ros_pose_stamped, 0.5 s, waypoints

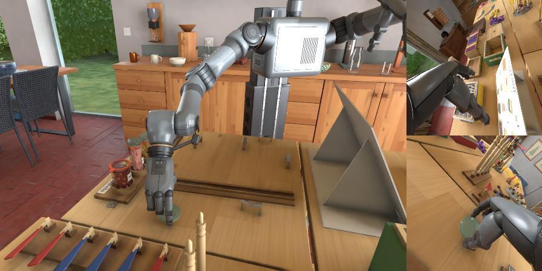R 615 -636 16, 0 0 -100, 97 -26 0, 37, tips 17 8 124, 26 79 125, 6 44 75, -13 40 67. L 588 -44 384, 0 0 -100, -100 0 0, 96, tips 17 13 122, 29 -106 123, 6 -107 125, -18 -107 121. Base. Camera 1136 -673 458, -88 22 -41, 25 97 0
right_pose: {position: {x: 0.6148, y: -0.6360, z: 0.0161}, orientation: {x: 0.793, y: 0.610, z: 0.002, w: 0.001}}
right_gripper: {position: 0.0367}
right_thumb: {thumb_x: 0.0170, thumb_y: 0.0080, thumb_z: 0.1237}
right_index: {index_x: 0.0264, index_y: 0.0789, index_z: 0.1249}
right_middle: {middle_x: 0.0056, middle_y: 0.0436, middle_z: 0.0748}
right_ring: {ring_x: -0.0131, ring_y: 0.0401, ring_z: 0.0666}
left_pose: {position: {x: 0.5885, y: -0.0441, z: 0.3843}, orientation: {x: -0.707, y: 0.707, z: 0.000, w: 0.000}}
left_gripper: {position: 0.0960}
left_thumb: {thumb_x: 0.0169, thumb_y: 0.0126, thumb_z: 0.1220}
left_index: {index_x: 0.0291, index_y: -0.1060, index_z: 0.1235}
left_middle: {middle_x: 0.0056, middle_y: -0.1069, middle_z: 0.1246}
left_ring: {ring_x: -0.0180, ring_y: -0.1070, ring_z: 0.1210}
base: {forward: 0.0000, left: 0.0000, turn_left: 0.000}

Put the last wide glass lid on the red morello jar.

right_pose: {position: {x: 0.6145, y: -0.6361, z: 0.0291}, orientation: {x: 0.793, y: 0.610, z: 0.001, w: 0.001}}
right_gripper: {position: 0.0202}
right_thumb: {thumb_x: 0.0179, thumb_y: 0.0214, thumb_z: 0.1227}
right_index: {index_x: 0.0253, index_y: 0.0656, index_z: 0.1229}
right_middle: {middle_x: 0.0056, middle_y: 0.0437, middle_z: 0.0695}
right_ring: {ring_x: -0.0132, ring_y: 0.0402, ring_z: 0.0613}
left_pose: {position: {x: 0.5886, y: -0.0441, z: 0.3842}, orientation: {x: -0.707, y: 0.707, z: 0.000, w: 0.000}}
